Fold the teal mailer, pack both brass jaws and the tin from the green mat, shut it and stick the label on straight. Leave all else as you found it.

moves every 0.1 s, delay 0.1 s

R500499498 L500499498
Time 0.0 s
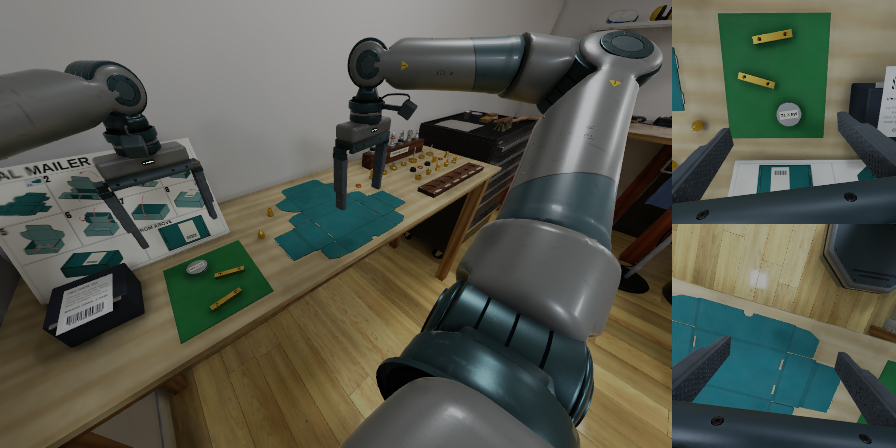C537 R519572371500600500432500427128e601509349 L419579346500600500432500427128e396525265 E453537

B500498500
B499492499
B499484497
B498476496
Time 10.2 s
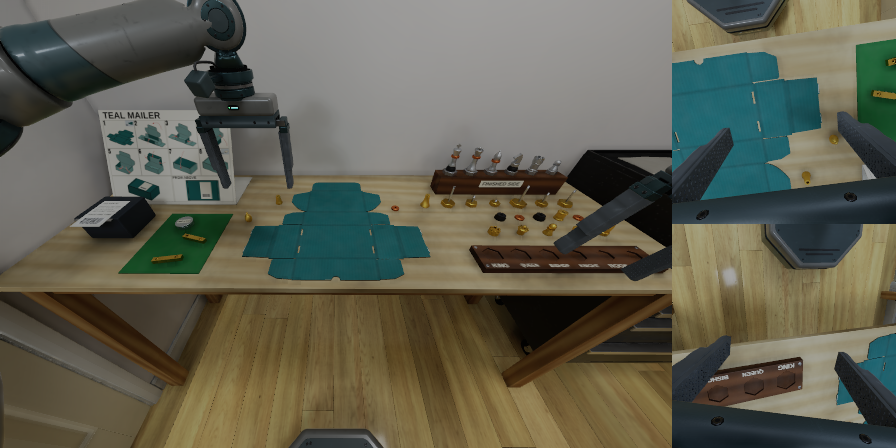C541 R616577313469595507407468517128e670533232 L462565357500600500400500499128e390518316 E500540

R475505504500501513500e506541514
R471504506500500513500e504539520
R468502507500499513500e504539524
R465500508500498512500e501538527
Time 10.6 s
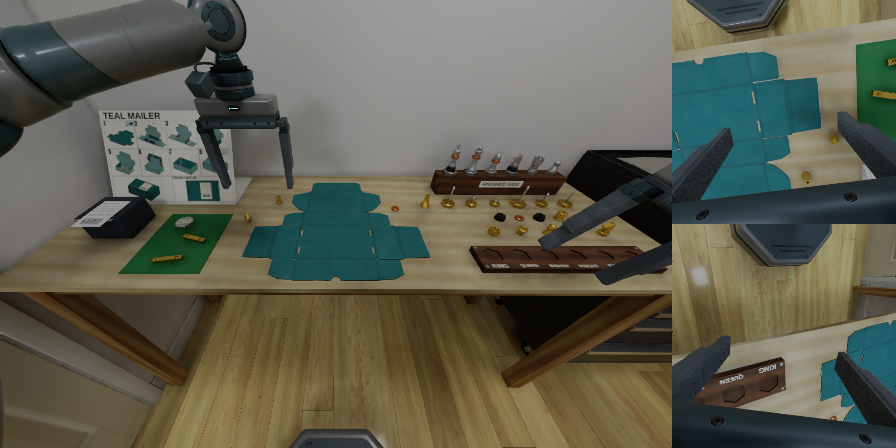C541 R608579315455589508413455518128e671545235 L462566357500600500400500499128e390518316 E500540

R463498508499496512500e499536531 Le501501501
R461496508499495511500
R458493509499494511500e496530539
R455491509499494510500e493525543
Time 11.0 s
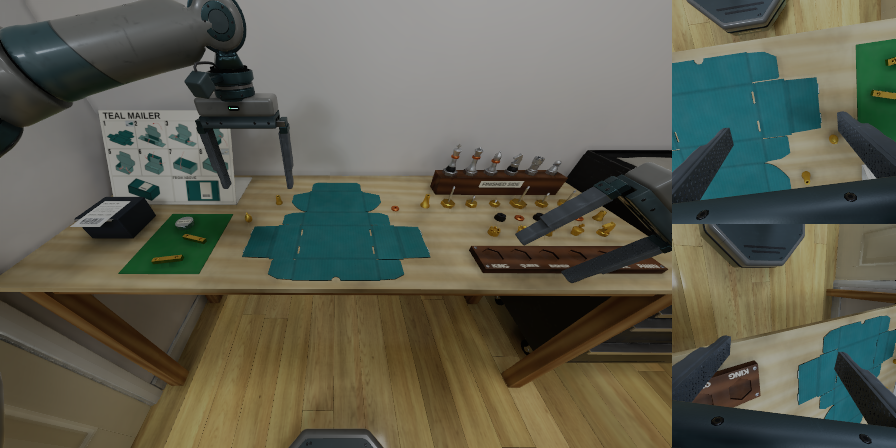C541 R598580318444583506419444516128e672555243 L462566357500600500400500499128e390518316 E500540

R454489508499493509500e491519545
R454488507499492507500e489515547
R455488507498492505500e488511548
R456488508498492504500e485504550 L499499499
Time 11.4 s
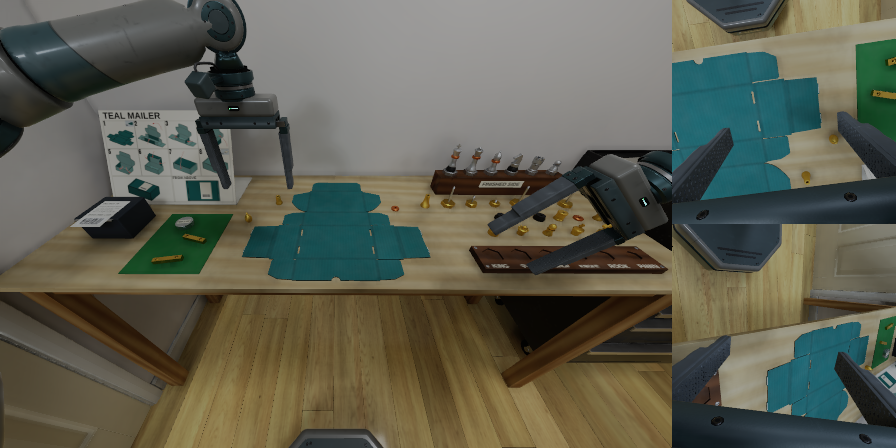C541 R582576321435576500424436510128e668563261 L462566357500600500400500499128e390518316 E500540

R457489510498492502500e483499551
R459490512498492500500e480494553
R461492515499492498500e478491553
R464494518499493495500e477485551
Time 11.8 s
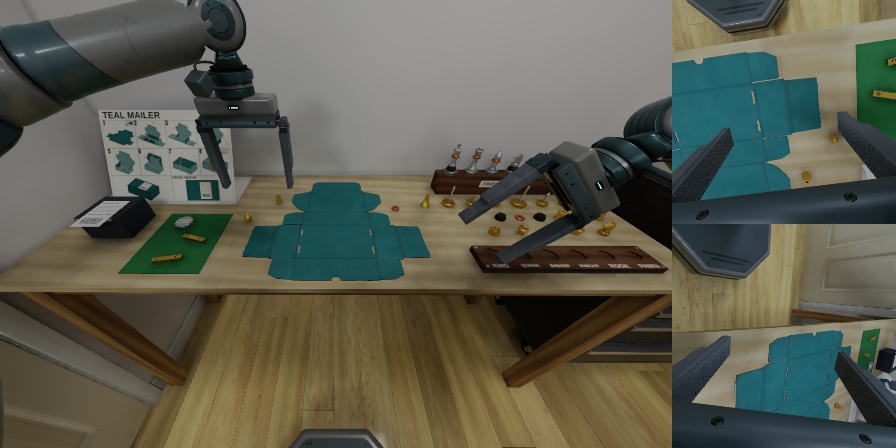C541 R570573324434575493425434506128e664563272 L462566357500600500400500499128e390518315 E500540

R466496520499494493500e475481550
R468498522499495491500e472475549 Le501499501
R470500523500495490500e470471546
R473500525500496488500e470469543
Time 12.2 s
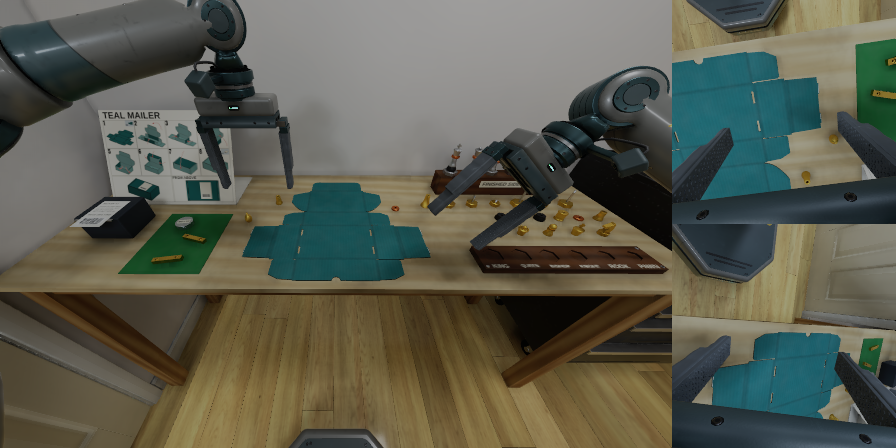C541 R559573330440579486421439501128e656557288 L462566357500600500400500499128e390518315 E500540

R476500525501497487500e468466540
R478499524502498486500e468462535
R481500523503498485500e468462531
R484498522503499485500e468461527
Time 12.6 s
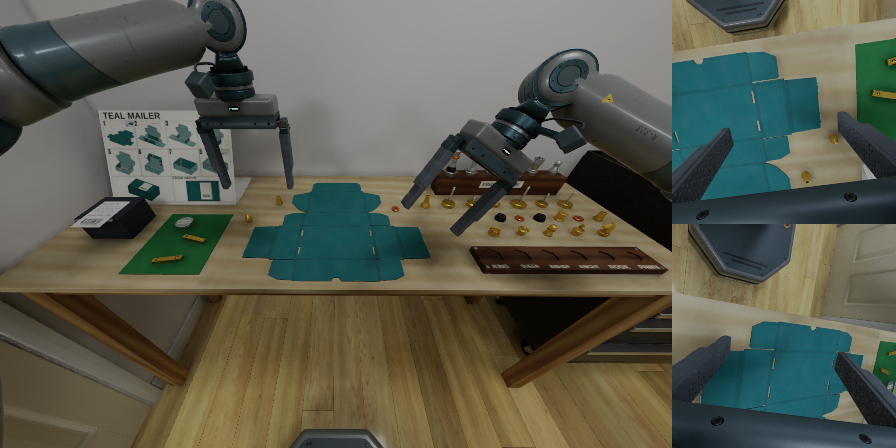C541 R551573339453587484412452497128e644544303 L462566357500600500400500499128e390518315 E500540

R487496521504500485500e468459523
R490496520504501485500e469462520
R493495519505501485500e470461516
R495494519505501485500e471463513
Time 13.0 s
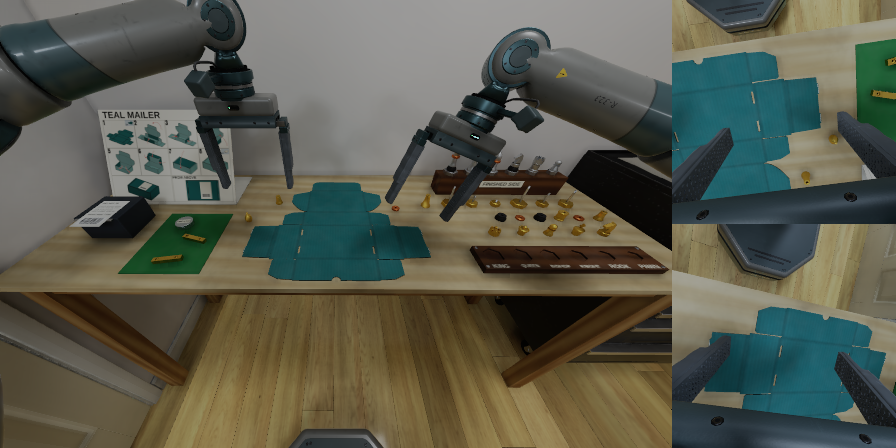C541 R547572345466593487406466495128e637534309 L462566357500600500400500499128e390517315 E500540

R497493518505502486500e472464510
R499492516505502487500e474467508
R501492515505502488500e476470506
R502491513505502489500e478472504
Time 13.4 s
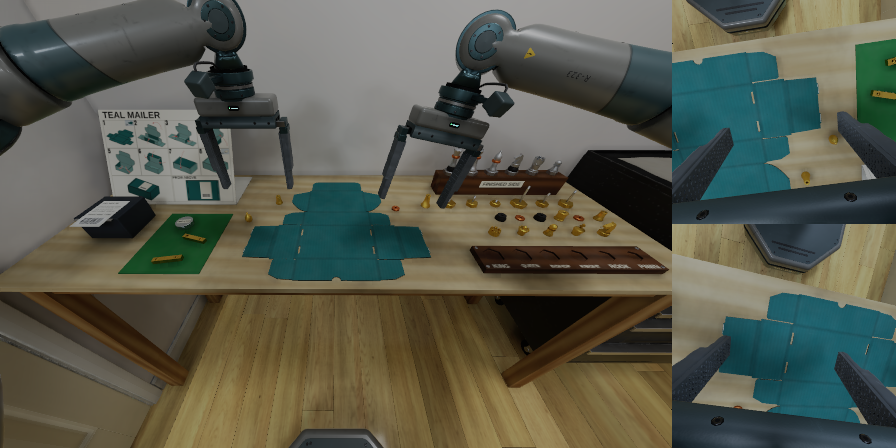C541 R546571351481598492402481496128e628522312 L462566357500600500400500499128e390517315 E500540

R502491512504502490500e479475503
R502492510504502491500e482478502
R502492509503502492500e484482501
R503493507503502494500e487485501
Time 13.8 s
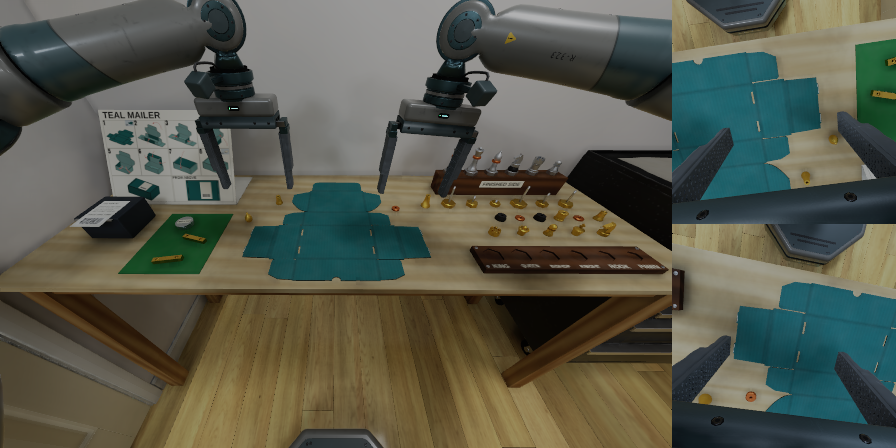C541 R546568356494600497400494497128e621512313 L462566357500600500400500499128e390517315 E500540

R503494505503502495500e489489501
R502495504e492492501
R501497502501501498500
hold
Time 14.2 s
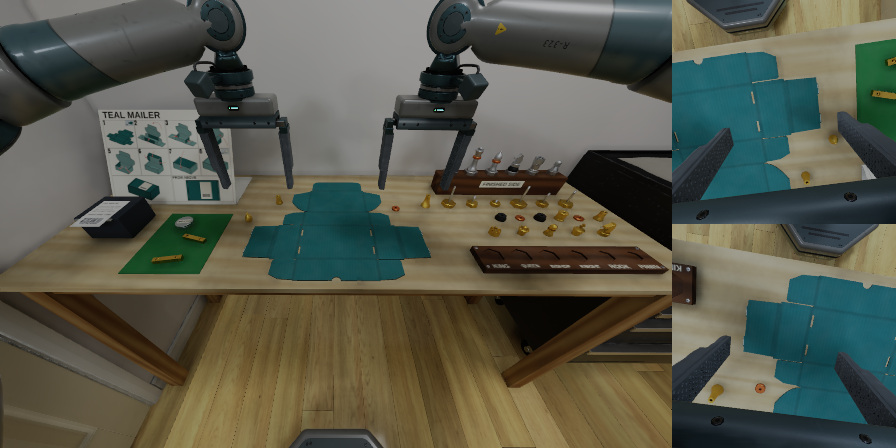C541 R547566358499600500400499499128e619509312 L462566357500600500400500499128e391517315 E500540

hold
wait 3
R500499498
R500498497
hold
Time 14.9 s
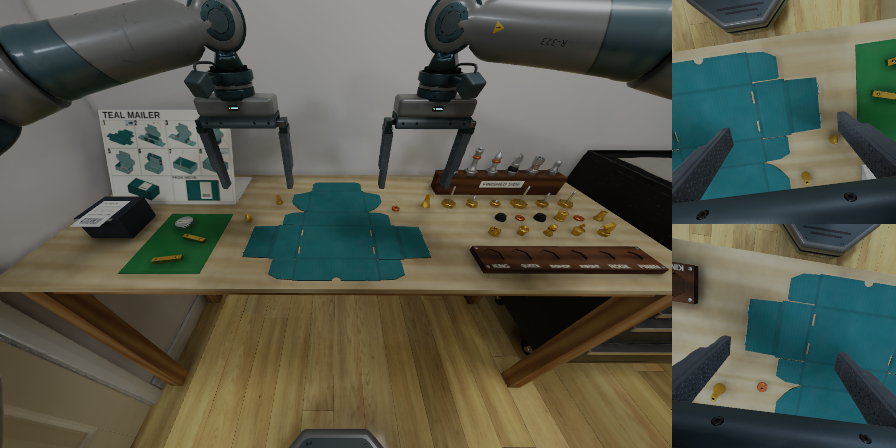C541 R547566358500600499400500499128e618509312 L462566357500600500400500499128e390517315 E500540

hold
hold
hold
R495512516501500500491 L516511511500500496479
R490525533501500501482 L533524523500500492460
